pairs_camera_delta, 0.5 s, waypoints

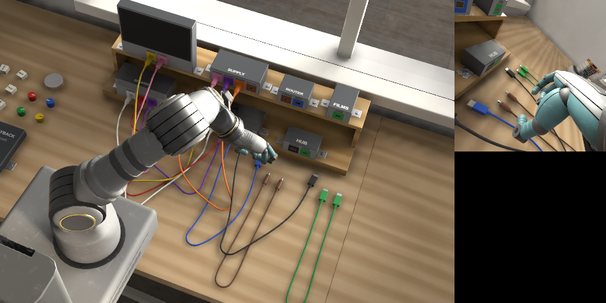R 70 16 1537, 7 51 86, 91 32 -27, 27, tips 13 11 92, 13 66 92, 5 37 62. Base. Camera 2160, 4 -56 -83

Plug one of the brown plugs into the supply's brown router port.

position x=+30 y=+47 z=+36 rotation rx=+0.7 ry=-4.2 rz=-4.1 grip=-12 thumb thumb_x=+1 thumb_y=+7 thumb_z=-1 index index_x=+1 index_y=-10 index_z=-1 middle middle_x=+0 middle_y=+0 middle_z=+1 | base forward=+0 left=+0 turn_left=+0.0
